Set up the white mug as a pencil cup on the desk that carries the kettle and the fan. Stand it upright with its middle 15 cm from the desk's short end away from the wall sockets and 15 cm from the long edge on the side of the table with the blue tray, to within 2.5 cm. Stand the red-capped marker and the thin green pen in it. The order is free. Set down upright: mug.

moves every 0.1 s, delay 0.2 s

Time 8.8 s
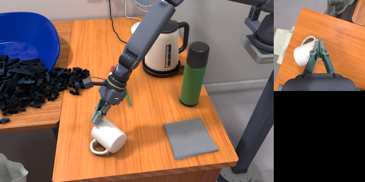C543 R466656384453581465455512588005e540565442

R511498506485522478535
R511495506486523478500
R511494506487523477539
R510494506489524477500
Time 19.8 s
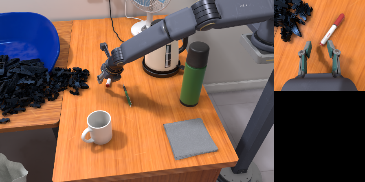C543 R468666451472582550588501548046e544578411

hold
hold
hold
R500508502
R499516505
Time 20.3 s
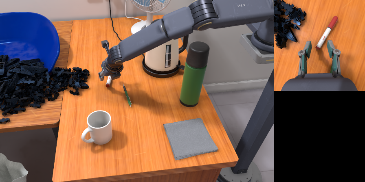C543 R469666453474582551589500545046e544578411

R499518505
R499516503500500500460
R499513502500500500460
R500510501500500500460
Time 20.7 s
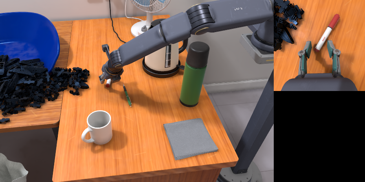C543 R468673455474582551589500545046e543584413

R500506500
hold
R500500500500500500460
hold
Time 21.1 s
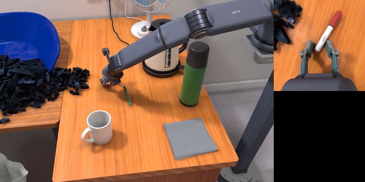C543 R468676455474582551589500545032e543587414

hold
hold
hold
hold
